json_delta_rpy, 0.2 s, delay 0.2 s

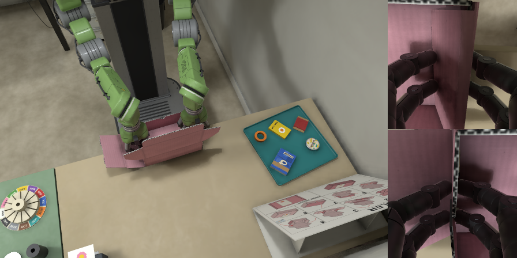R 519 -103 811, 5 0 -100, -3 100 0, 1, tips 19 -7 145, 18 10 146, -18 8 145, -18 -9 145. L 513 113 813, 1 0 -100, -3 100 0, 27, tips 19 19 146, 18 -23 147, -18 -23 147, -18 19 147. Base. Camera 1039 -62 1826, -46 15 -88, 30 95 1

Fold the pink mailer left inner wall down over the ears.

{"right": {"position": {"x": 0.1, "y": -1.3, "z": 28.8}, "rotation": {"roll": 0.1, "pitch": 1.3, "yaw": 0.0}, "grip": 0.13, "thumb": {"thumb_x": 0.0, "thumb_y": -9.3, "thumb_z": 0.6}, "index": {"index_x": 0.0, "index_y": 7.7, "index_z": 0.7}, "middle": {"middle_x": 0.0, "middle_y": 8.3, "middle_z": 0.7}, "ring": {"ring_x": 0.0, "ring_y": -8.2, "ring_z": 0.6}}, "left": {"position": {"x": 0.2, "y": 2.0, "z": 0.2}, "grip": 0.00, "thumb": {"thumb_x": 0.0, "thumb_y": -12.9, "thumb_z": -7.5}, "index": {"index_x": 0.0, "index_y": 16.5, "index_z": -10.6}, "middle": {"middle_x": 0.0, "middle_y": 16.5, "middle_z": -10.7}, "ring": {"ring_x": 0.0, "ring_y": -17.5, "ring_z": -11.7}}}
